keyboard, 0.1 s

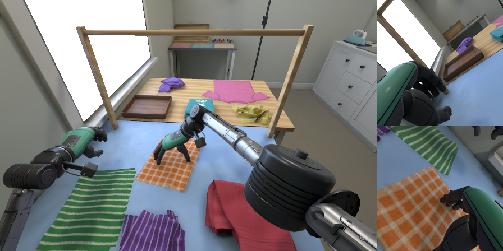R -67 493 430, -2 100 1, -100 -2 -8, 96, tips 15 -11 123, 21 104 125, 4 105 125, -13 105 122, -27 102 104. L -295 382 402, 3 82 56, -6 57 -82, 26, tips 15 -26 124, 21 -68 125, 4 -67 125, -12 -68 121, -28 -70 109. Base. Head 6 29. Camera 1287, -1 60 80, 100 2 0

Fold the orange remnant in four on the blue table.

-
